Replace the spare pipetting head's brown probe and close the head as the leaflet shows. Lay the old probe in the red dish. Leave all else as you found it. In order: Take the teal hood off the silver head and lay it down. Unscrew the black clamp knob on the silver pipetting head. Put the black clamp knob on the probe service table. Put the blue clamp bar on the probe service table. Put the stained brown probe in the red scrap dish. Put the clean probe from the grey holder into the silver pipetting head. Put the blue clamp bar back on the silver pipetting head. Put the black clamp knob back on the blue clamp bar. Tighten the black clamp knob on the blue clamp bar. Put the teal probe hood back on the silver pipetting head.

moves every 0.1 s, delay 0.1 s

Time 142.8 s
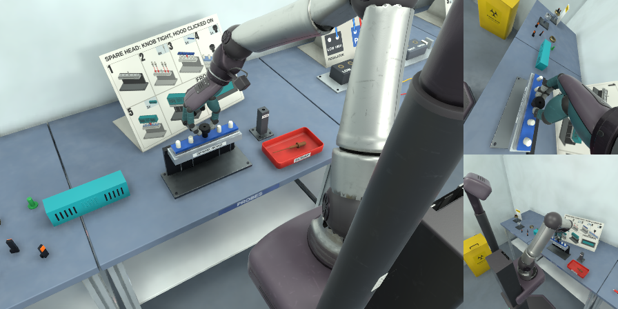C545 R484656430510600500401510490022t515528624i524564625m506565625r490543556l478541551e558551387

R501499501501564500500t501516496i499495499m499492497
R501499501501554501500
R501499500501544501500
R501499500501536500500
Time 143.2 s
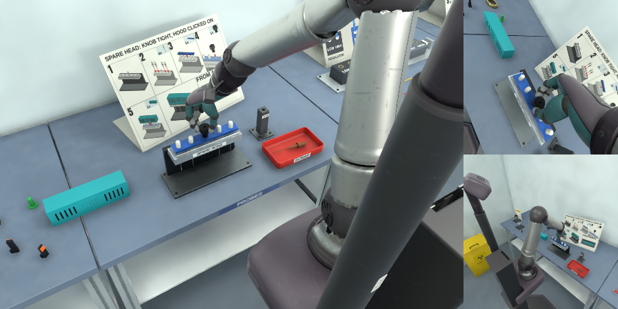C545 R484656430507600494417509555021t514528624i524564625m506565625r490543556l478541551e550544371

R501499500501533500500
R501499500501532500500
R502499500500532500500
R502499500500532500500
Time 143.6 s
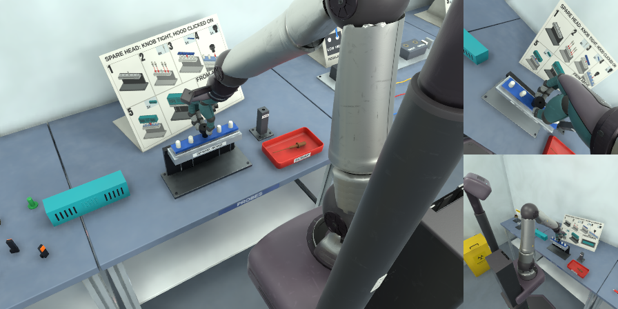C545 R484656430505600492444509582021t514528624i524564625m506565625r490543556l478541551e541543361

R502499500500532500500
R502499500500532500500
R502499500500538499500e470507481
R502499500500549499500
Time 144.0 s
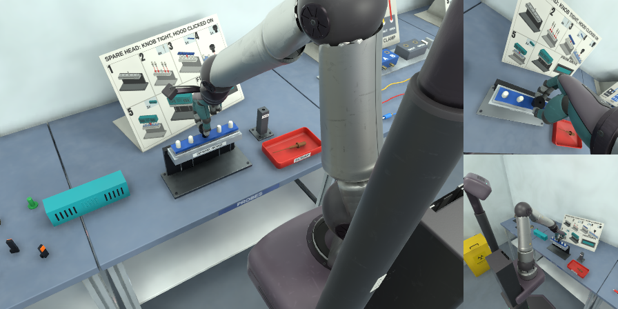C545 R484656430501600490480510597021t514528624i524564625m506565625r490543556l478541551e531544354

R502499500501559499500
R502499500501567500500
R503499500501571500500
R503499499500574500500
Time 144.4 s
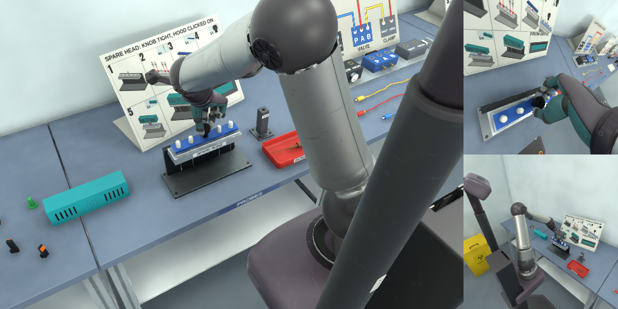C545 R484656430495600492551509585022t514528624i524564625m506565625r490543556l478541551e515551349

R502499499500574500500
R502499498499574500500
R502499498499574500500
R501499498499574500500
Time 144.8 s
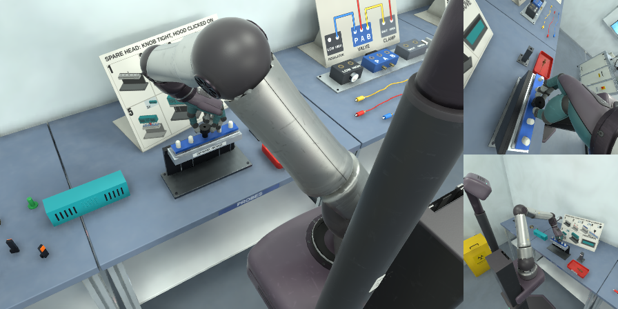C545 R484656430491600500599509514021t514528624i524564625m506565625r490543556l478541551e499562354

R501500498499573500500
R501500498499571501500
R501499498499565501500
R500499498499551501500
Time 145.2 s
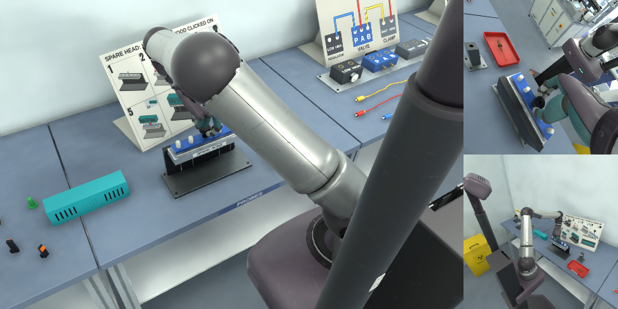C545 R484656430494600507576509436021t515528624i524564625m506565625r490543556l478541551e493571365

R500499499499535501500
R500499499499519501500
hold
hold
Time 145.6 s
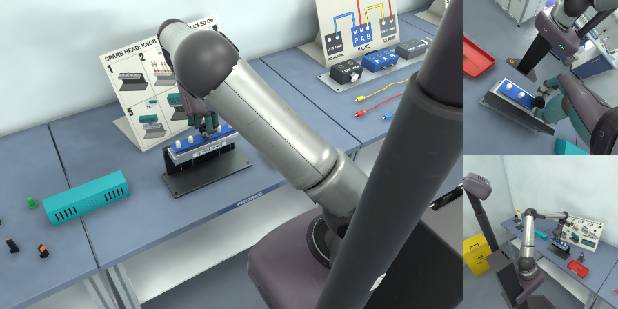C545 R484656430496600507552508415021t515528624i524564626m506565625r490543556l478541551e493573369

R501499499
hold
Rt501514496m500492497
R501499499501493501500t500506499i499498500m500496499
R501499499501485501500t500499500i500501500m500501500
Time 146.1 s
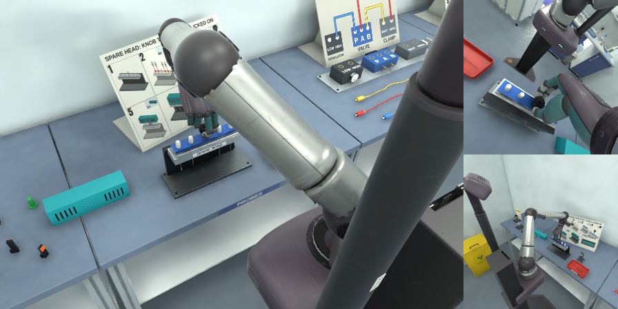C545 R484656430496600507553508415022t515528624i524565626m506565626r490543556l478541551e493573369

R501499499501468501500t500497500i500503500m500503500
R502499500502451502500t499496500i500504500m500505500
R502498500502437502500t499493500i500508500m500508500r500499502l500499501
R503498501502430503500t499495500m500505500r500498506l501498505
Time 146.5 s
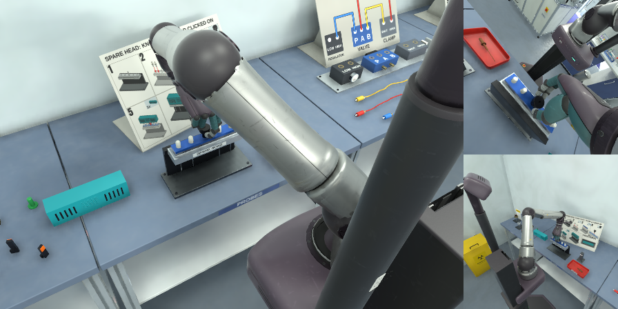C545 R484656430490599505586511449032t515523625i524570626m506571626r490542556l478541551e494569363

R502498501501426503500t500497500i500504500r500500505l500499504
R502498502500425502500r500499503l501498504
R501498502500424502500i500499500r500500502l500499504
R501498501500424502500r500500502l501500504
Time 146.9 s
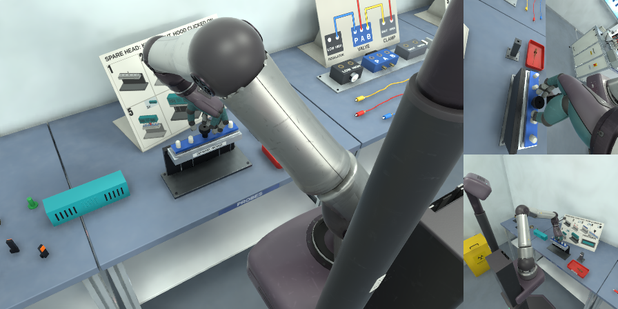C545 R484655430486599495594515532038t515520625i524574626m506573626r490541561l479539556e504558353

R500498501500424501500r500500502
R500499500500424500500r500500502
R499499500501426500500r500500502l500500501
R499499499501429501500r500500502
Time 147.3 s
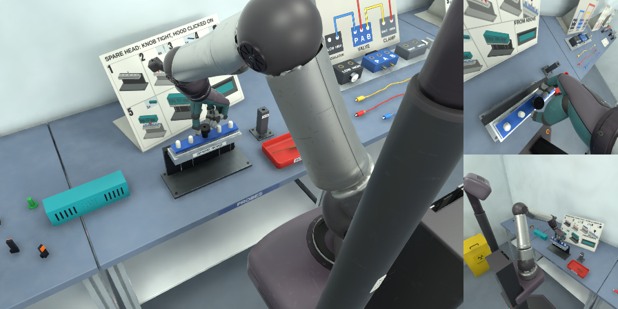C545 R484655430495599484535517592038t515520625i524573626m506573626r490541564l479539559e520548352

R499498499501435501500
R500498499502442501500r500499501
R500498500502448501500r500499501
R501498500502451501500
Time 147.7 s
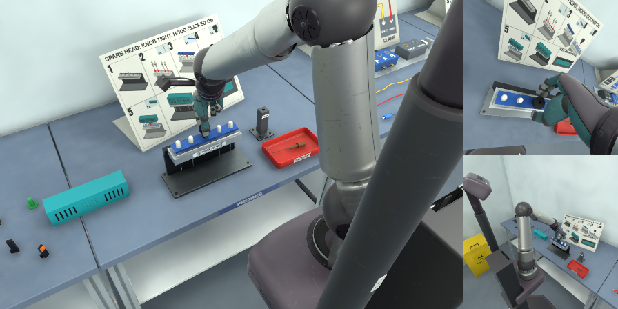C545 R484655430506598484467517593038t515520625i524573626m506573626r490540566l479539560e534544358

R501498500502452501500
R501498499501453501500
R500498499501453501500
R500498499501449501500
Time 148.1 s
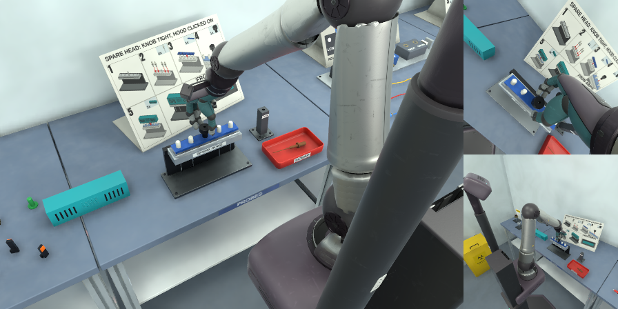C545 R484655430513599489423517562038t515520625i524573626m506573626r490540566l479539560e544544367

R500499499501444501500
R500499499500437501500
R501499498500431501500
R501498498500427502500
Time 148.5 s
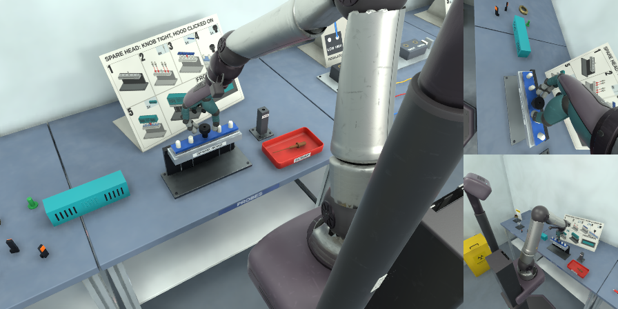C545 R484655430517599500402517497038t515520625i524573626m506573626r490540566l479539560e550548381

R502499499500426502500
R503499499499425502500
R503500499498425502500
R503500500497425502500e482531538
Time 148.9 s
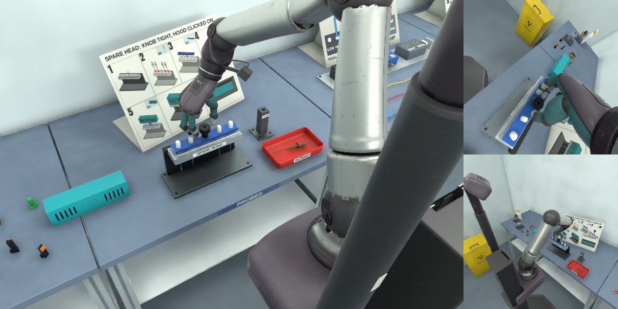C545 R484655430509599512440515422038t515520625i524573626m506573626r490540566l479539560e550557396

R503501501495426501500
R502501501494426500500
R502501501493426499500
R501501501494426497500
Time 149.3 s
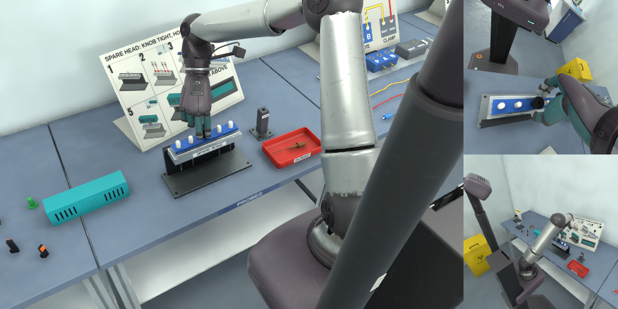C545 R484655430498600508522508403038t515520625i524573626m506573626r490540566l479539560e542567406

R501501501495429496500
R500501500496438496500
R500500500497452496500e491516512
R500500500499469497500e503520518
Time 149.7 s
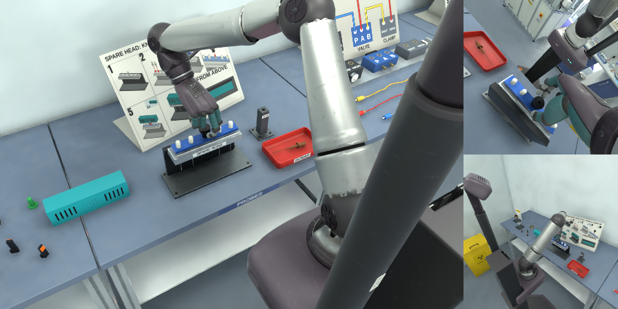C545 R484656430498600500582501443038t515520625i524573626m506573626r490540566l479539560e534572408

R501500501500484498500
hold
R501499499
hold
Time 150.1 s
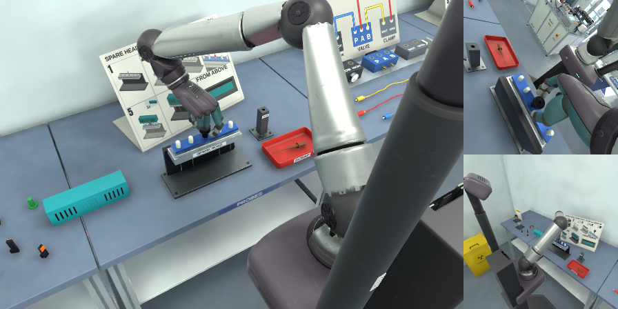C545 R484656430500600500589500455038t515520625i524573626m506573626r490540566l479539560e536576412

hold
Rt500506500i500493500m501494500
hold
Rt500506500i500493500m500494500
Rt500505500i500493500m500494500
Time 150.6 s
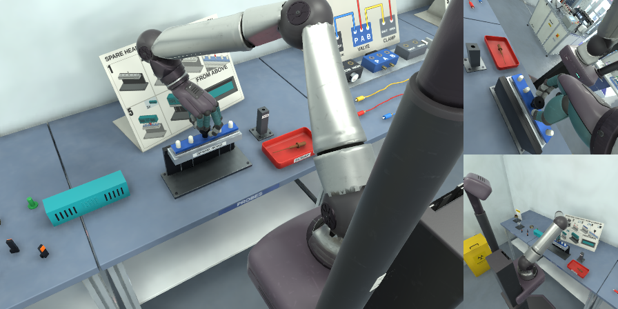C545 R484656430500600500589500455027t515525625i524567626m507568626r490540566l479539560e536576412

Rt500505500i500498500m500494500
Rt500505499i499495499m500497499
Rt501516495i498491497m499493496r500500498l500500498
Rt502526490i498486495m499488494r500500497l501500497
R501499499500501500500t502521493i498488496m499490496
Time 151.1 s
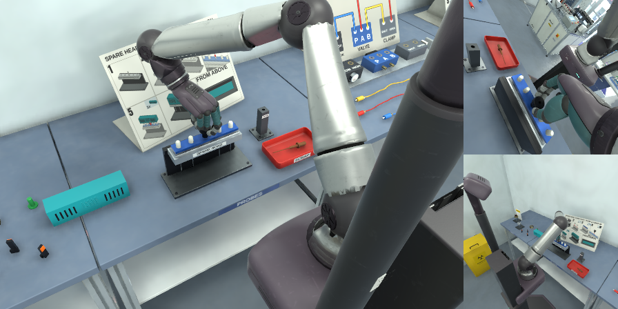C545 R484656430500600500589500455022t515528624i524564626m506565625r490540565l478539559e536576412

R501499499500508500500t502522493i498487496m500489496r500500497l501501497
R501499499500518500500r500500497
R501499499500534501500l500500498
R501499499500549501500t503523493i497487496m500489496r500500497l500500498
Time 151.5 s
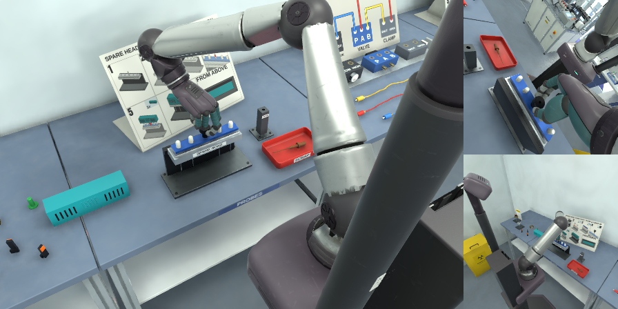C545 R484656430501600500583500444020t515529624i525564626m506565625r490540561l479540555e537576413

R501499499500561501500
R501499499500567500500r500501497l500501498
R501499499499570500500
R501499500499571501500t503525491i498486495r500501498l500501498
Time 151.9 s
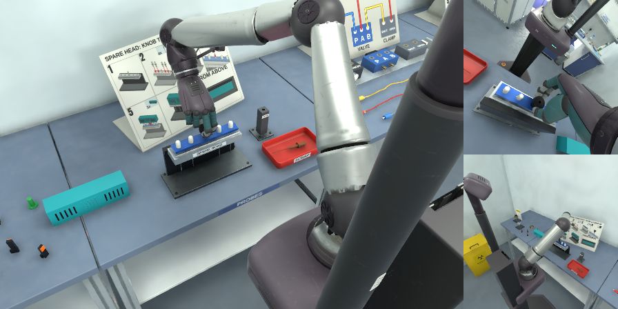C545 R484656430500600501526500404020t515528625i524564626m506564625r490540558l479541553e546574413

R501499500500572501500t503528490i497485495m500488495r500501498
R501499499500572501500t504530488i497483494m500486494
R501499499500572500500r499501499l500501499
R500499499500571501500r499502499
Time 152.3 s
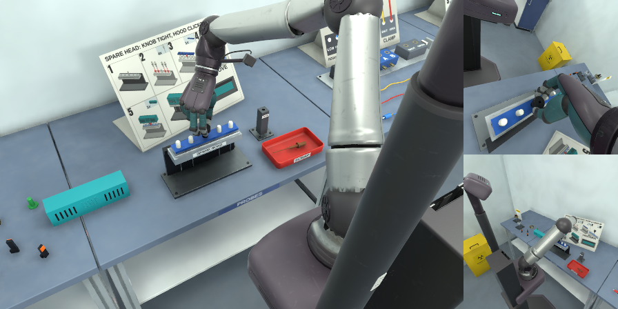C545 R484656430500600500444500417020t515529624i525563626m507564625r490541556l478541551e559563404

R500499499500571501500
R501499499500571501500
R501499499500571500500
R501499499500569500500
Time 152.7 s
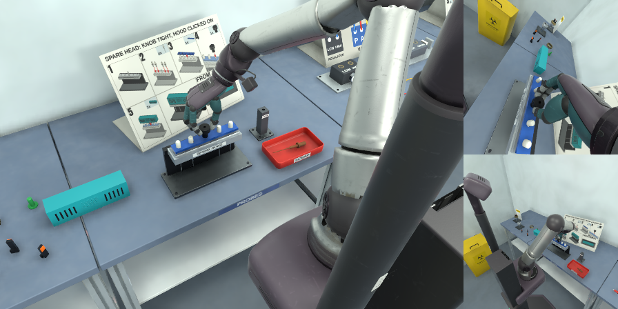C545 R484656430500600499401500487020t515528624i525563626m507564625r490543556l478542551e562551386

R501499499501555500500
R501499499501539500500
R501499499501528500500
R501499499501523500500
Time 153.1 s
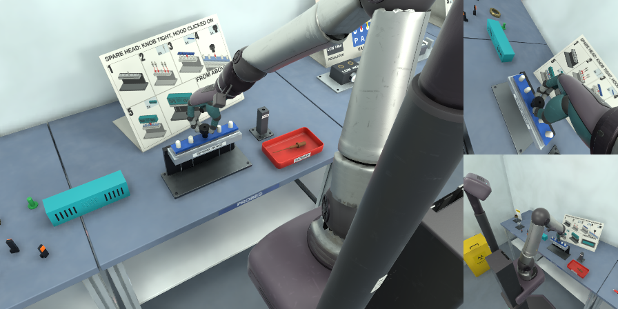C545 R484656430500600499412500548020t515529624i525563626m507564625r490543556l478542551e555545372

R501499499501522500500t504523492i497488496m499490496
R501499499501522500500t504521493m499491496e476496476
R501499499500521500500t504522493
R501499499500520500500
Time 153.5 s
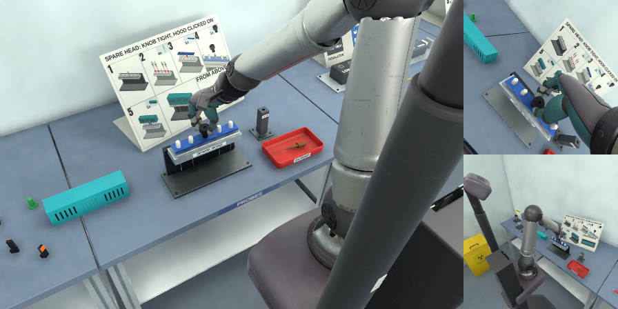C545 R484656430500600500428500570020t515528624i525563626m506564625r490543556l478542551e547543364

R501499499500520500500t504523492i497487496m500490496e473499476
R501499499500519500500t505526490i497486495m500488495
R501499499500519500500t505527490i497485495
R501499499500519500500t505530488i496483494m499486494e474504478
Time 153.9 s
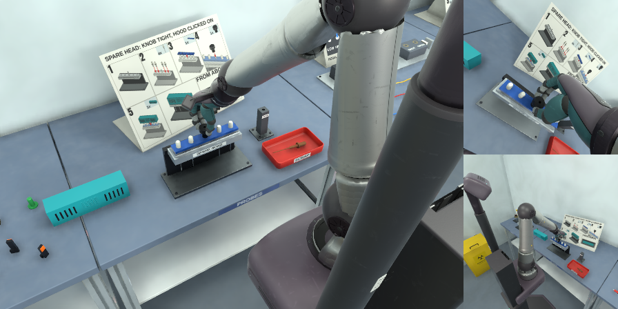C545 R484656430499600500446500584020t515529624i525563626m506564625r490543556l478542551e538543356

R500499499500519499500
R500499499500521499500e475506480
R501500500500529499500
R501499500501538500500
